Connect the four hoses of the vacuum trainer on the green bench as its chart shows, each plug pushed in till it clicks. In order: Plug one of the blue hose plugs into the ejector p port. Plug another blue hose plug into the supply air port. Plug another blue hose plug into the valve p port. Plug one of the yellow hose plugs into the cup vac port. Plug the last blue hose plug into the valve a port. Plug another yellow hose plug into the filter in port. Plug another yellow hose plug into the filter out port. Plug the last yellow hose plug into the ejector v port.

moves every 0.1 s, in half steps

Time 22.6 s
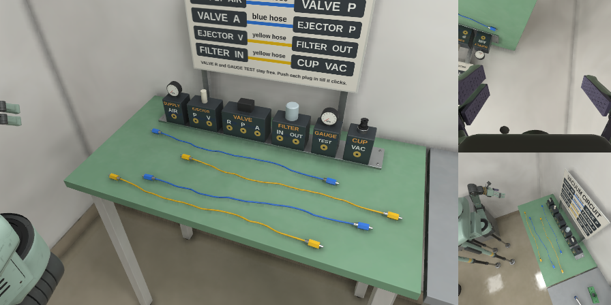C540 R362606411514563576401514506120e315646344

hold
B502498500
B508491500
B515482500
B522474500
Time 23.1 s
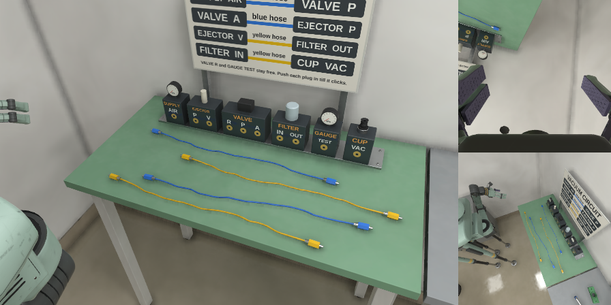C540 R368606412514563576401514506120e319646345

B527468499
B530465499
B531464500
B531464500
B528467500
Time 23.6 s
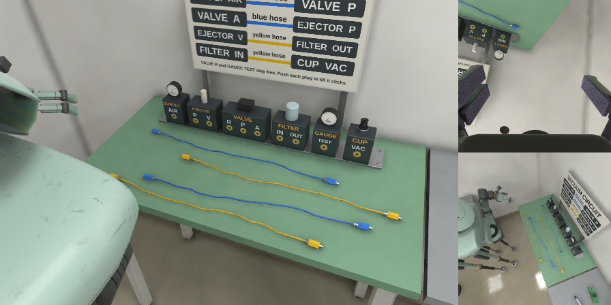C540 R393606419514563576401514506120e343646352

B523473500
B518480500
B511488500
hold
hold
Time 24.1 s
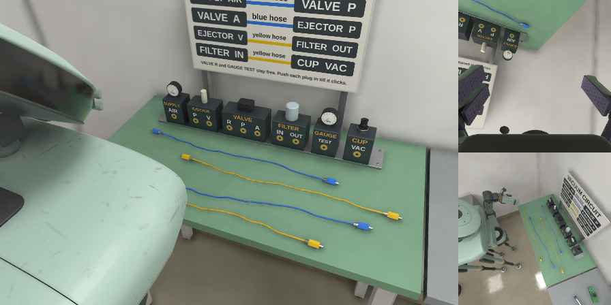C540 R403606421514563576401514506120e356646355

hold
hold
hold
hold
R500500500499496496460e497498490
R502502501497490490460e494492481
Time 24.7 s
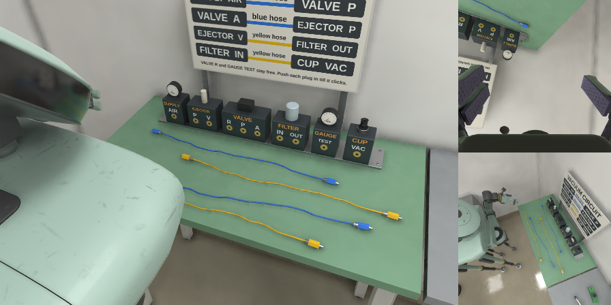C540 R402606421514563576401515505119e355646354

R503504499493484483460e491484467
R504504499492480476460e490474456
R506506502492478474460e490468441
R506508500491476473460e491462437
R507512498491474473460e496472458
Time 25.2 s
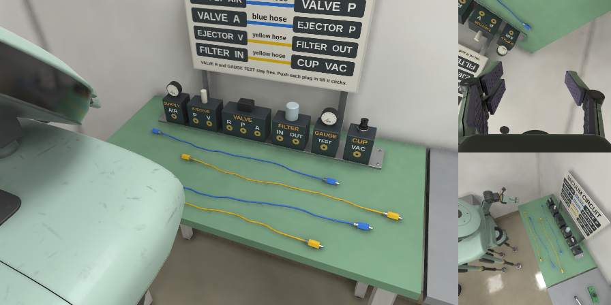C540 R404607422513566574407535485079e353638342

R508514501488474474460e499478485
R510516502487474476460e499482496
R510514502487474476467e499482497
R513514500487474476500
R512514502487474476500
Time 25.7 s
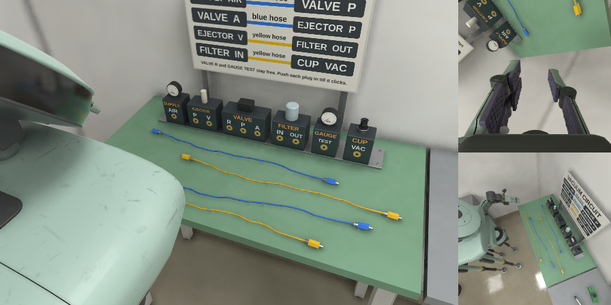C540 R406611422511571569425551459034e352633339

R512514502489472477500
R510516502489472479500
R510516502489472479500
R510514502489472479500e501476496
R513516500489470479500
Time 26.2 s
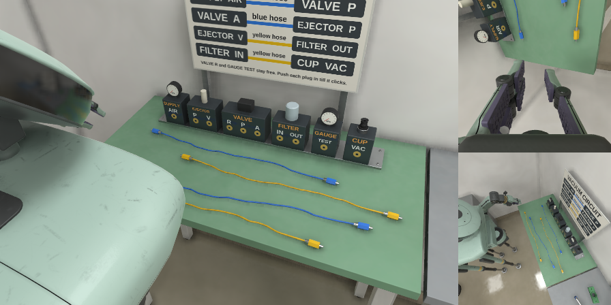C540 R409615423508577564451559436028e353628340

R513516500489470479500
R512516502490472481500
R510514502490470481500
R511514500490468481500
R510514502490470481500e503476499
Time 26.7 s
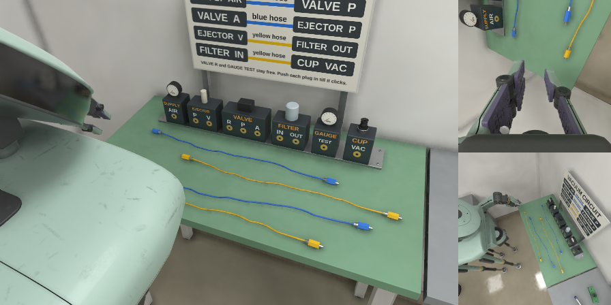C540 R413619423505581558483558420028e353623341

R512516502490470481500
R510516502489468483500
R513516500489468483500
R512514502491468484500
R510514502491468484500e504476501
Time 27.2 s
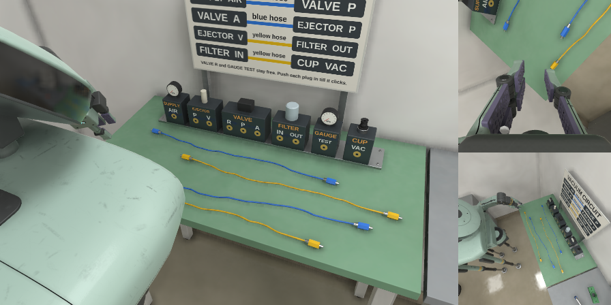C540 R416624423503586551517550415028e354616342

R510516502491466484500e504474499
R510516502493466485500e506476502
R513514500493468485500e507476505
R513514500490468486500
R510516502492466487500
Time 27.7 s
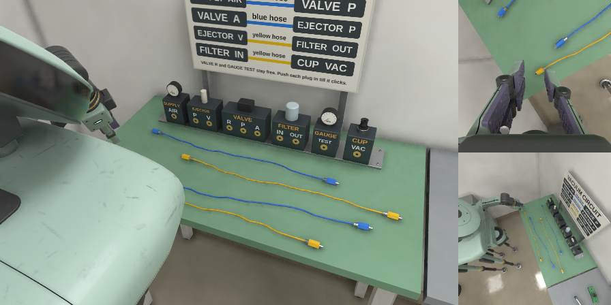C540 R419628424500590544549538422028e356609343

R510516502492466487500
R512514502492466487500
R512514502492466487500e511472506
R510516502493466489500e506484513
R510516502495466490500e505492517
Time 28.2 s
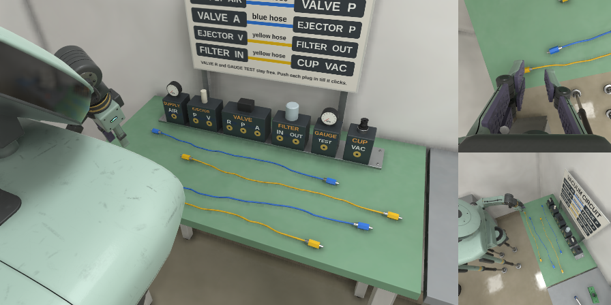C540 R421632424498592538574527438028e358604345

R512516502496464488500
R511516500496464488500
R511514500498466489500
R510514502500466487500
R510516502500464487500
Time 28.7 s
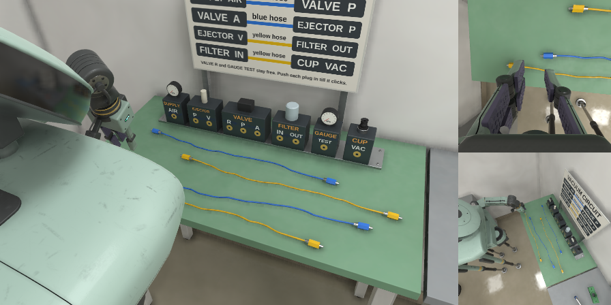C540 R425636425496594534594515469028e359600348

R510516502500466487500e506482496
R513516500500466487500e504486499
R511516500503464486500e499512515
R510516502503464486500e495522519
R510516502500466487500
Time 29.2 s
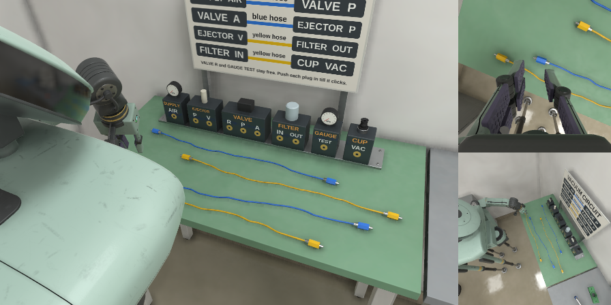C540 R427641425497594534600503502028e359600350

R513514500500466487500
R511514500502466488500
R511516500502464488500
R511516500500466487500e498514518
R511516500501466485500e496524522
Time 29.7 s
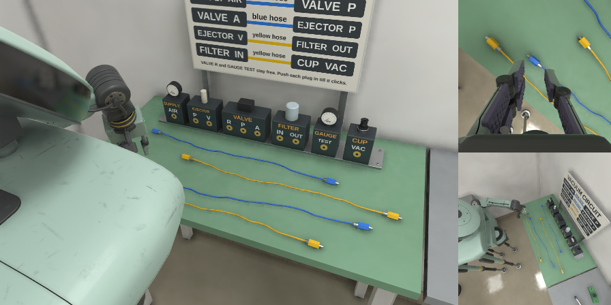C540 R430645425496594534595493531028e360599352

R510516502503464486500e497514514
R510514502502464488500e504494508
R508512501500466487500e506488502
R506510500500466487500
R504508499502466488500
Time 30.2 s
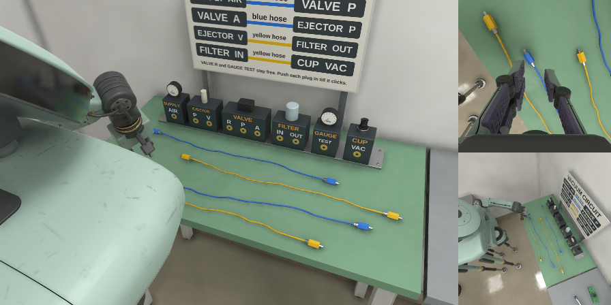C540 R433649425496594534576481562028e360599354

R504506499502468488500e500506506
R504504501502476490500
R502502501500486494500
hold
R500500500
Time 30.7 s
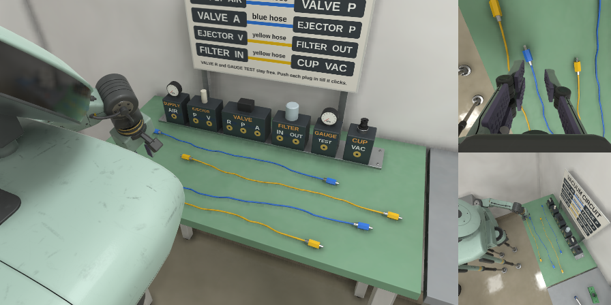C540 R434650425497594534561475575028e360600355

hold
hold
R499504504494494498500
R500512506488488498500
R500524511484482496500e507512541
R499534515481476495500e504532555
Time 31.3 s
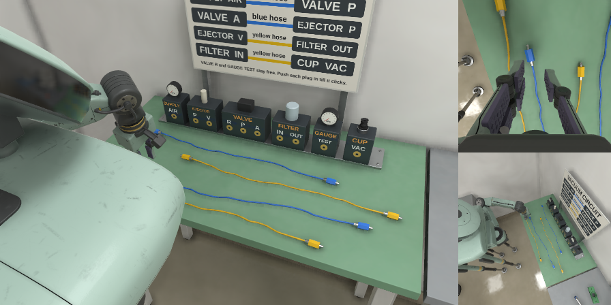C540 R434653427496597525552481583028e361600360

R499544515479472494500e508528554
R500548513478474496500
R500548511479480499500
R499548508481486500500
R500544506485492499500
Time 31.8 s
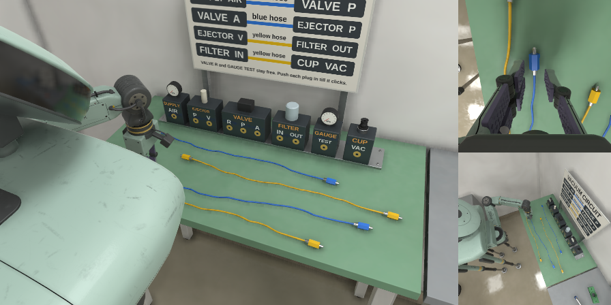C540 R433667430496600504535497594028e364606372

R499536502491496501500
R500522500
R500514500500500500500
hold
R500502500
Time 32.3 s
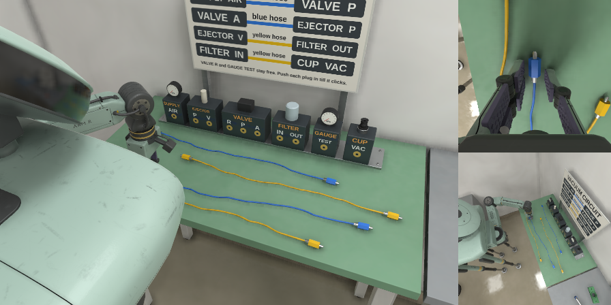C540 R433671430496600502534500594028e364609375

hold
hold
R500500500500500500472
hold
hold
hold
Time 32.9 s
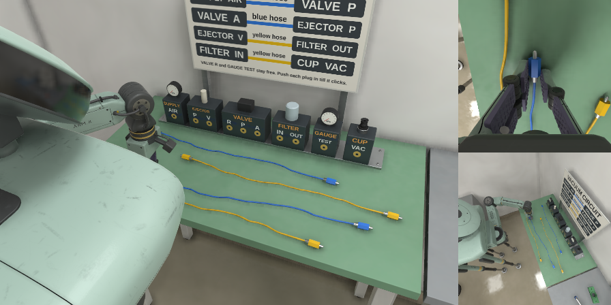C540 R433671430496600502534500594016e364609375

hold
hold
hold
hold
R500494500
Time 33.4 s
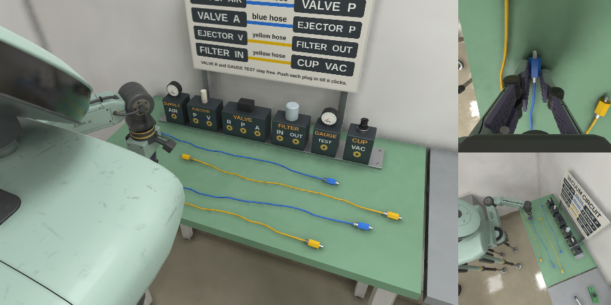C540 R433671430496600502534500594015e364609375

R500484500
R501470503504506499500e502480490
R502454505508514501500e502478488
R505448508513520500500e502486490
R508452513516526502500e501490492
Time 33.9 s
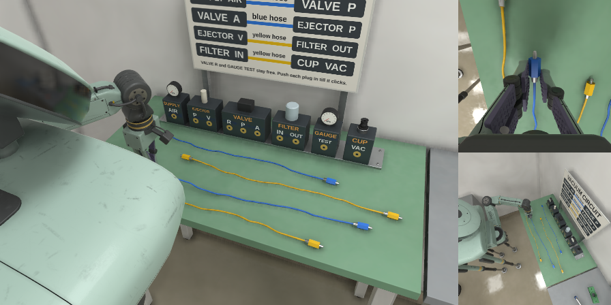C540 R434661432496599509544493589015e364605373

R511460521518530502500e498492493
R516468527518532502500
R517478530520532503500
R517488530519532505500
R518494532519532505500
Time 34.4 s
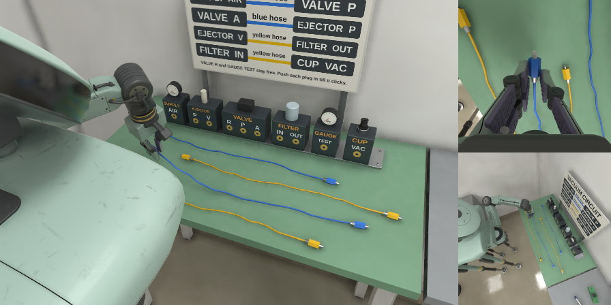C540 R438654439498596528569482570015e364605373

R517500534517530506500
R519502535514532507500
R521500535509534510500e510500520
R521500537507534511500
R520500539505534510500
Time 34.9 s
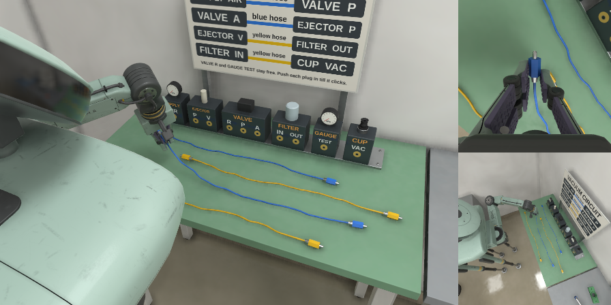C540 R444655449500593537588483543015e367607378

R520500539502534511500
R520498539500534511500
R522500540498534512500
R520500539494534511500e526496535
R520500539490534509500
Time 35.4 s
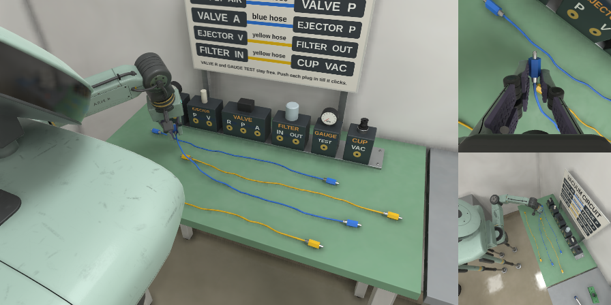C540 R449654460502594534599493513015e372608388

R518500538488532510500
R519506537486532510500
R517510536485532507500
R515518535483530507500
R516526533483532507500
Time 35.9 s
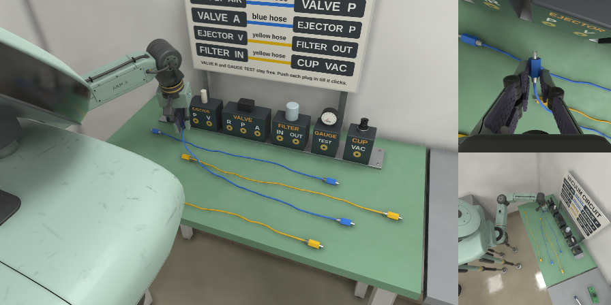C540 R454658470503598518599500484015e382610400

R514526531485532507500e538510537
R510526525485530505500
R507520517486526503500
R504514512490518503500
R504506508496510501500
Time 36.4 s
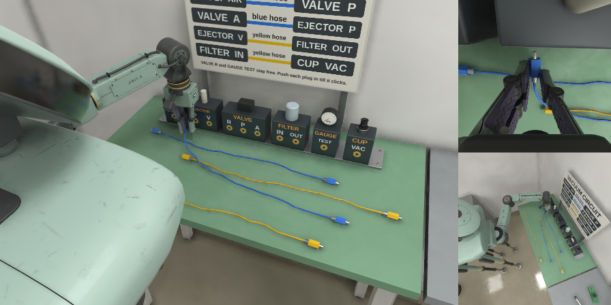C540 R456663475502600505593500462015e391614409

hold
hold
hold
R502500505499500502500
R507500511
R506500513
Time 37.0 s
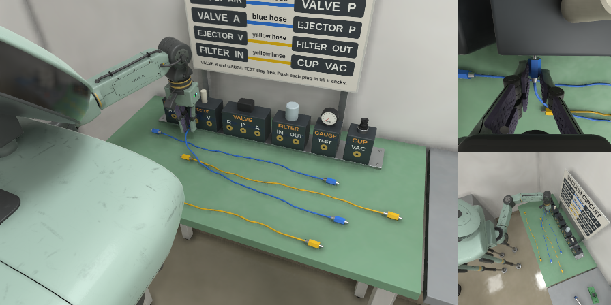C540 R457663476502600504592500460015e393614410

R504500512502500501500
R505500510
R505500510
R506500513
R507500515
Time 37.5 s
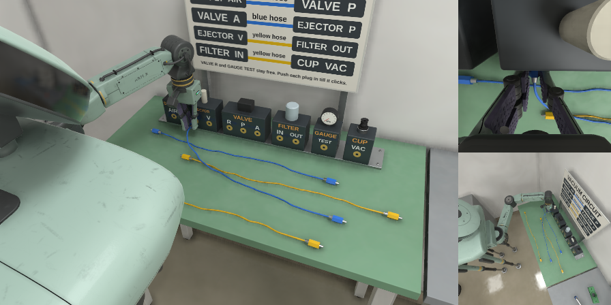C540 R457663479501600504592501461015e395614412

R507502515
R508502518
hold
hold
R504502506
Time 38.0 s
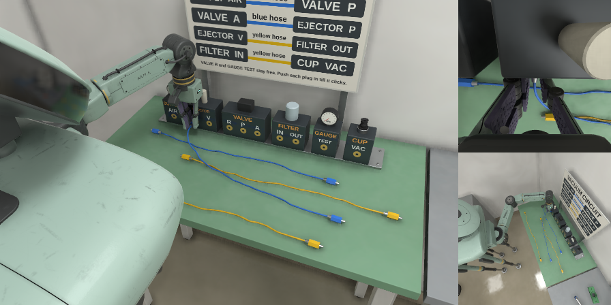C540 R458663480501600504592501461015e397614413

R502502501e492494493
R501502498
R499500496
R499500496
hold
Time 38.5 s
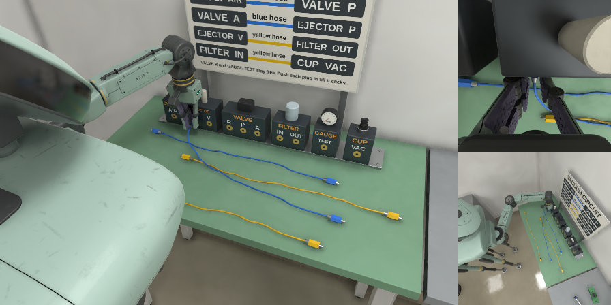C540 R458663480502600506592501461015e395613412

hold
R499500496498502499514
hold
hold
hold
hold
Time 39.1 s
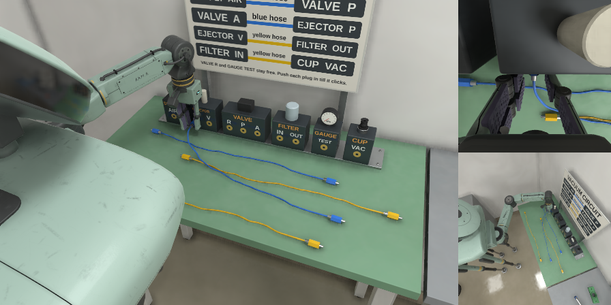C540 R458663479502600505592500460029e395614411

hold
R500496500
R500488500502498501500
R499478497504494499500
R498468495509490499500
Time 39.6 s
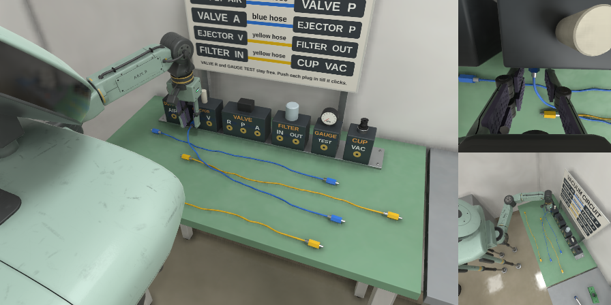C540 R458660479502600507593501463029e395612411

R496464492516482497500
R496466488519474494500
R491474484520470492500e464478466
R490482481520472492500
R486488480520472492500
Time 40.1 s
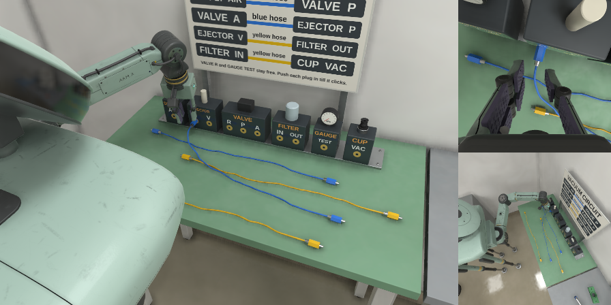C540 R456652475503596526599501486029e386607403

R483494481519470490500
R480498484519470490500
R477500487519470490500
R474500490514470490500e471498468
R472500496509470488500e478498473
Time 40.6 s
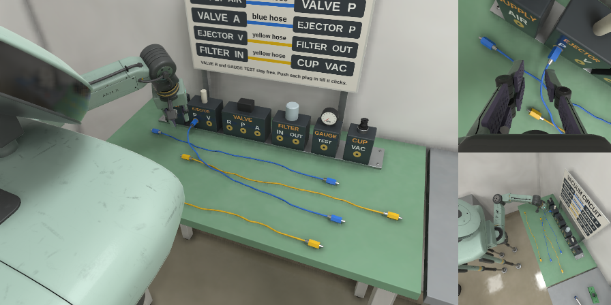C540 R450652471502591542599491514029e377607393

R472500501505468487500e484500479
R471502502500468487500e488506487
R471500504498466487500e491502490
R472500507500466487500
R471500509500466487500
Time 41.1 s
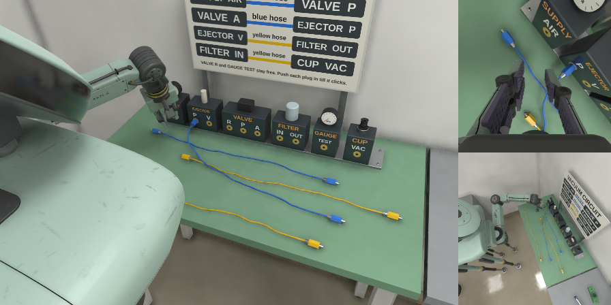C540 R442652473500590543588479544029e373608389

R471502509500466487500
R473502509500466487500
R473504509502468488500e495500492
R473508509502468488500e495500492
R474514508500468487500e492508493
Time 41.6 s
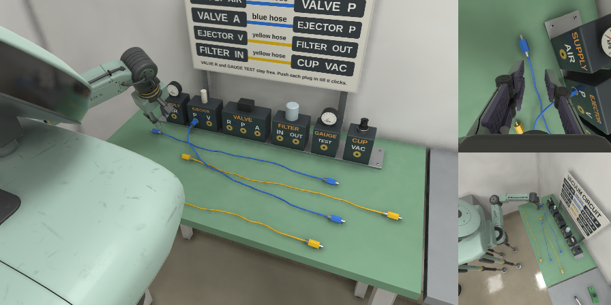C540 R435653475497590544567469568029e371609387

R476520506501466485500e490514492
R483520505501470485500
R488516504502476490500
R490510503501482492500
R496506501499490496500
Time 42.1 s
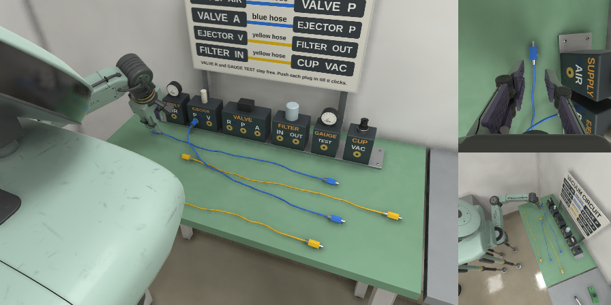C540 R431657476497590543546463581029e369612386

hold
hold
hold
R499504508489500500500
R498510516478500501500
R499522525470500500500
